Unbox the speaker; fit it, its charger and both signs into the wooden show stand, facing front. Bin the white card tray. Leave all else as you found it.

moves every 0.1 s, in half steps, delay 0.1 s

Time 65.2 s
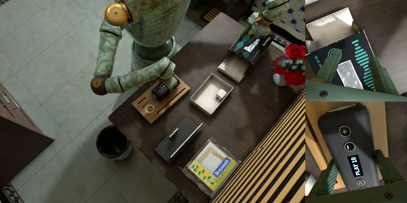C568 R500763377504600507432497574062e428725363 L599741425467594492477500597050e626703500

R493514500500498493500
R493518497
R493516497
hold
hold
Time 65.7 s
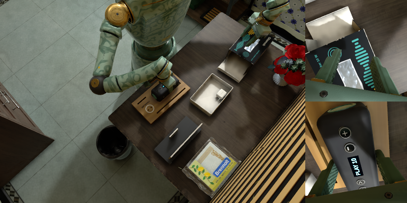C568 R500764378507600506432500573062e427726364 L600741426467594492477500597050e626703500

hold
R493502497
R492490495502500499500
R502476492505500504500
R515464486509502511500
R524458478515502517500
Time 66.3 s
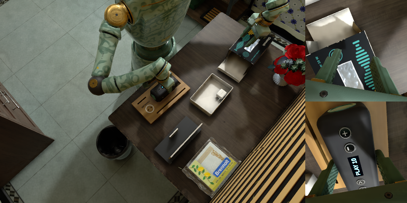C568 R500761376505599509432496573062e429722362 L599741425467594492478500597050e626703500

R528458474516502516500
R517472483
R507488496502500503500
hold
R498498501
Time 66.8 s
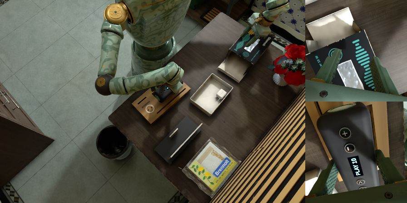C568 R505755372495598518434483573062e437716360 L599741425467594492477500597050e626703500

R496500505
R485510521500502500500
R475522536502504499500
R480526528
R493522511
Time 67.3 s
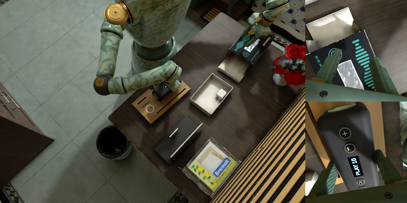C568 R501759377496598519435483574062e433719361 L599741425467594492477500597050e626703500

R504512502
R510500501
R511496503
R509498504499500498500
R502500503495500491500
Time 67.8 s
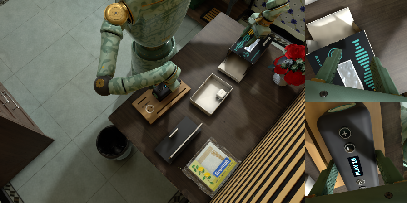C568 R503761378496598519435483574062e434720361 L599741425467594492477500597050e626703500

R496504505492500486500
R490508503491500485500
R490512503492498484500e462532518
R490512503493498485500
R492512502497500488500
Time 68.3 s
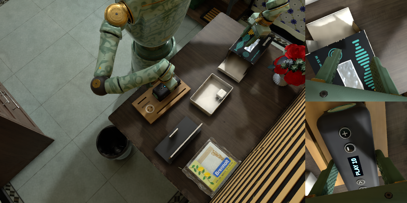C568 R502763378509599511433498574062e427726364 L599741425467594492477500597050e626703500

R493516500
R493518500
hold
hold
hold
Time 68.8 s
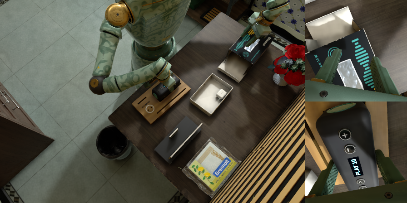C568 R502764379511599510433501574062e426727365 L600741426467594492477500597050e626703500

R492514498
R492512498
R492504498
R493492497
R501478490507500503500
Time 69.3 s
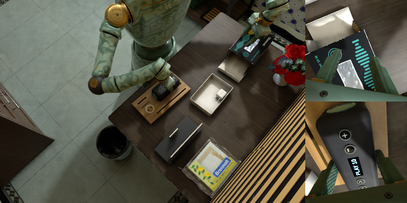C568 R501764378512599510433500575062e424727365 L599741425467594492478500597050e626703500

R512466481511500510500
R521458473515502517500
R525458468515502517500
R515472479509502511500
R505488492
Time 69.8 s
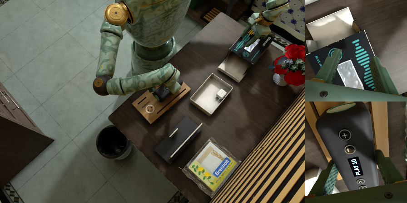C568 R505756372500598522435484574062e435718360 L599741425467594492477500597050e626703500

R500496500500500500500
hold
hold
R488510523
R480522545500502500500
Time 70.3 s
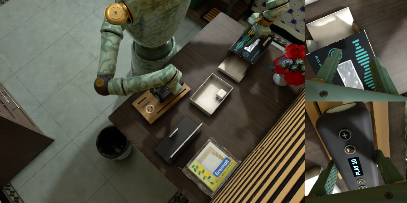C568 R505756372500598522435484574062e435718360 L599741425467594492477500597050e626703500

R484524535
R494520513
R503512501
R507502500
R509496504
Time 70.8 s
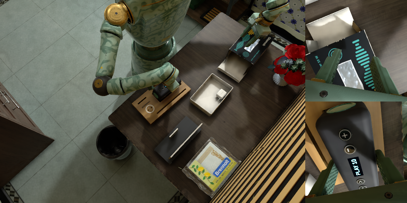C568 R503761378500598522436483575062e433722362 L599741425467594492477500597050e626703500

R508496505499500498500
R502502503496500493500
R495506503492500486500
R490510503490500483500e465530516
R490510503492498484500
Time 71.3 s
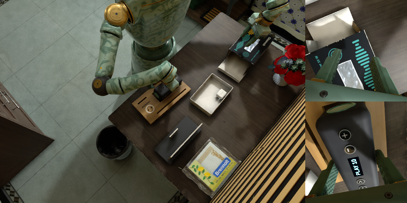C568 R503763378509598517435493575062e429726364 L599741425467594492477500597050e626703500

R492510502495498487500
R494508501496500489500
R496508500
R496506500
hold
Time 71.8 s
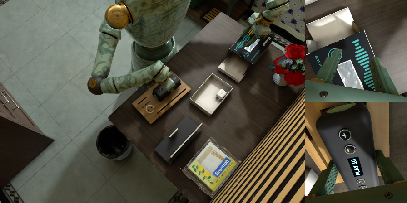C568 R502765378517597514434501575062e423730367 L599741425467594492477500597050e626703500

hold
hold
R498502501498500501523 L469506467497488507540
R498496501 L439512434494476513540
R497456499497500502500 L427516418490470515540
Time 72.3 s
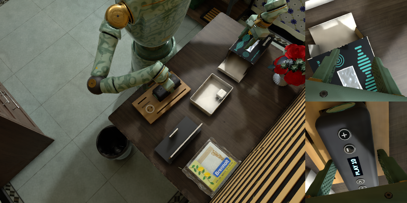C568 R502765379517597515434501575085e423730367 L593743418464592487469501595086e626705495

R493414492496500505460 L429516417490468515522
R476406475491502512460 L428514419490470515500
R453420453485504521460 L427514418489470516500
R438436439480506526500 L426514416489468516500e487494447
R434444432478508529500 L426514416491468517500e487436443
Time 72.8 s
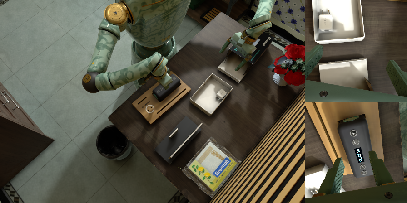C568 R494745370505600503436500577040e422710362 L574747396457585469444502583108e623709480

R432448429478508529500e480422502 L427514418490470515500e477392439
R430450430478508529500e479416508 L437520421489470513500e463384431
R428448431476508531500e480414514 L453532437490476511500e459410436
R435450434478506529500e486424515 L470546457493482509500e464452447
R460466461486504520500e493452511 L488554479e477488465
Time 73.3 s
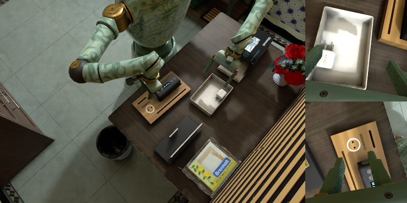C568 R476731351478596484442500581040e417690365 L559755378457577454427500568108e615686463

R485486486 L496556493e490514480
L500536500
hold
hold
hold
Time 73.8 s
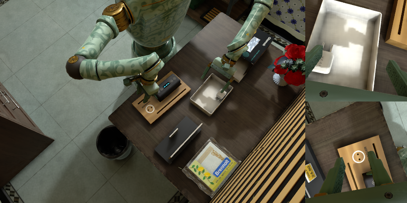C568 R474730349474595482442499582040e417687365 L559763377457577453426500567108e613689460

hold
hold
hold
L501498502
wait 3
L506508499498498501500
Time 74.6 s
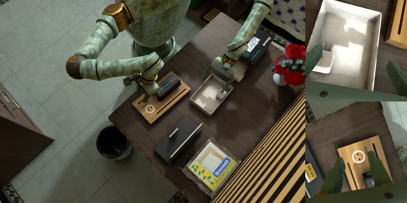C568 R474730349474595482442500582040e417687365 L559763377457577453426500567108e613689460

L514516496
L510520497
L503520498
L500522500
L499520503
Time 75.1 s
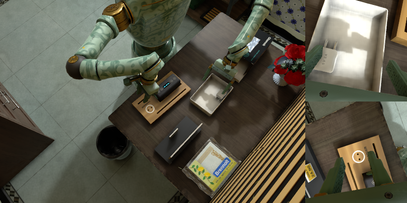C568 R474730349474595482442499582040e417687365 L561767376457576452425500566108e614692460

L496512505
L491502508499500498490
L487500510
L490500511500500500490
L492500510
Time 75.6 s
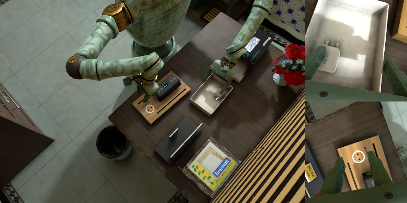C568 R474730349474595482442500582040e417687365 L559770378458576451425501566088e613691459

L495496508503500501494e495486496
L495474503
L502452496500500500500
L528458476500502500500
L548480460500504500500
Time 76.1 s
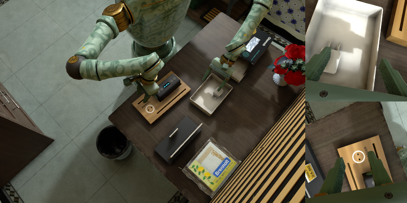C568 R474730349474595482442500582040e417687365 L559763378457577452425500566082e614688461

L540498469
hold
hold
L498498501498500501468
hold
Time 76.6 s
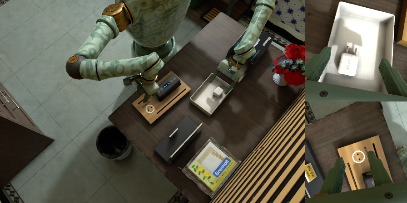C568 R474730349474595482442500582040e417687365 L566763373457577453426500568082e615693461

L500498500500500500500
hold
hold
hold
L474508523500498500540
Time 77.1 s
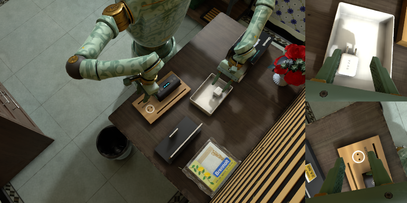C568 R474730349474595482442500582040e417687365 L566762373456576453426500568050e615693461

L451518543500498500540
L462522534500498500530
L487526513
L498530501
L499528503
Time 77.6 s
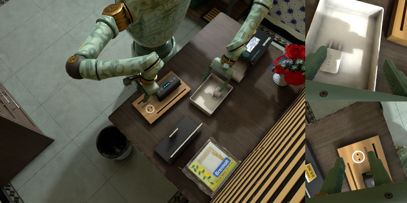C568 R474730349474595482442500582040e417687365 L559768378457576452425500567094e613691460

L499516503
L498510504502500499494
L496510505
L495508508503500501496
L495508508
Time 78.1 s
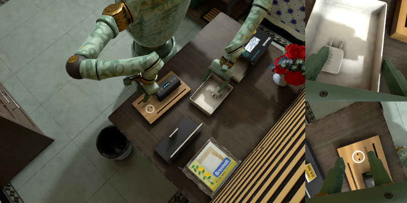C568 R474730349474595482442500582040e417687365 L559770378458576451425502567085e613690459

L494504506505500501497
L494482506
L500458500504502502500
L526458477501504502500
L549478461501506502500
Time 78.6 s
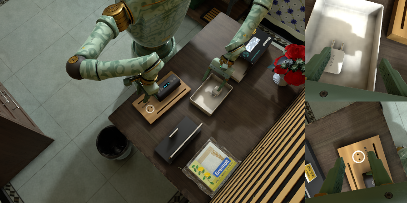C568 R474730349474595482442500582040e417687365 L559765378457577452426501567082e614690461

L538494470501506502500
L514498489
hold
L498498501499500498468
hold
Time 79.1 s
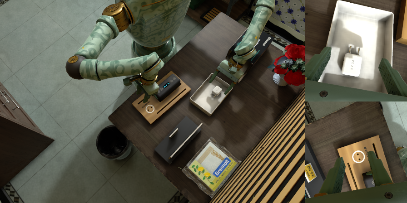C568 R474730349474595482442500582040e417687365 L566763373455577454428500570082e615695461

hold
hold
hold
hold
L502526499
L503552498
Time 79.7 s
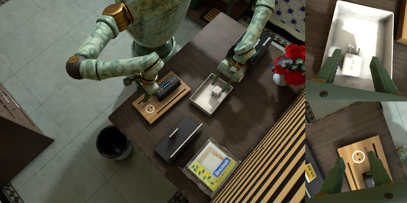C568 R474730349474595482442500582040e417687365 L566764373456577454428500570050e615696461

L502554499
L500538500
L499518503
hold
L500500500
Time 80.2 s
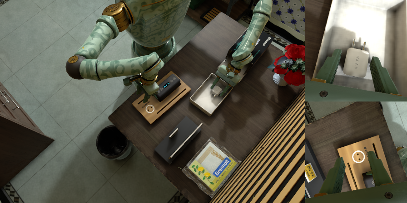C568 R474730349474595482442500582040e417687365 L566774373455577454428500570050e614702460

L500500500500500500460
L498498501500500500460
L499498503500500500460
L500498500500500500490
L500498500500500500490
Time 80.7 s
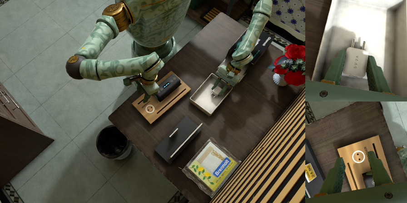C568 R474730349474595482442500582040e417687365 L566774373456577454428500570035e614702459

L498498501498500501490
hold
hold
hold
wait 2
L502478503e501480502
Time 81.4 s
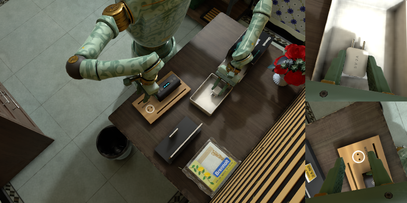C568 R474730349474595482442500582040e417687365 L566774373455576453428500570035e614702460

L503458505
L502446508502502499500
L498444515503506498500
L490436527507516491500
L483432538509526488500
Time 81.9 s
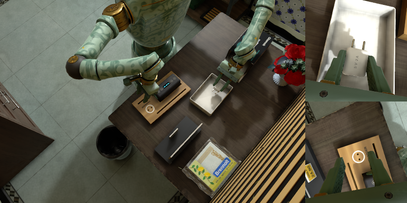C568 R474730349474595482442499582040e417687365 L566763375455578456430500572035e615692463

L482432544510530485500
L481432546511530487500
L482432548512530486500
L485438544511528487500
L489460528507518491500
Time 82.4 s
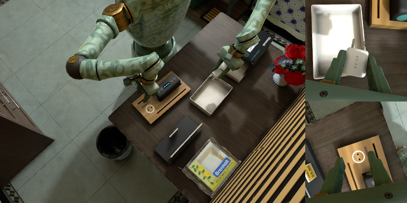C568 R474730349474595482442499582040e417687365 L562744387457587475452501587035e614680465

hold
hold
hold
B500499499
B497494491
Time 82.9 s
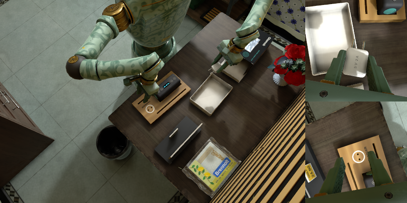C568 R474730349474595482442499582040e417687365 L561741389457588479456500590035e613679465

R498500501 B491485476
B485475461
B481467449
B479463443
B479463444
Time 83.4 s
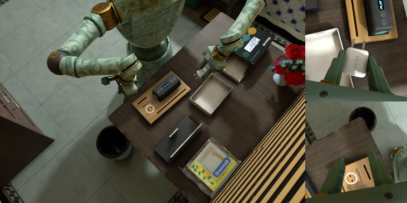C568 R447730350472595485451499587040e392687372 L538741380455588484466500594035e598679450

B481467449
B486474460
B492484476
hold
hold
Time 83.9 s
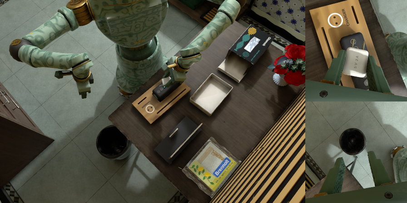C568 R405730357471595490466500594040e355688388 L499741372454588491482500598035e571679431

hold
hold
hold
hold
hold
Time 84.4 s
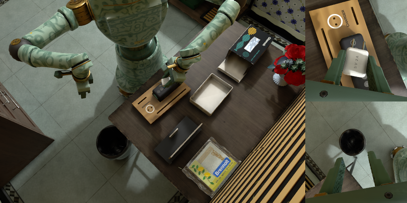C568 R406730357470595490466500594040e355687388 L500741372454588491482500598035e572679431

L492502495495508487500
L487504489491516473500
L483506487490520468500
L483506487489520469500
L485506486489522469500
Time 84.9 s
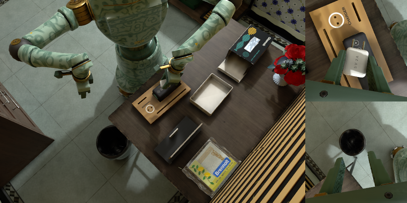C568 R406730357470595490466500594040e356687388 L498743370469595491494508600035e562673425

L484504484488520468500
L484504484488520468500
L485504486489520469500
L485502486489520469500
L484502484489520469500
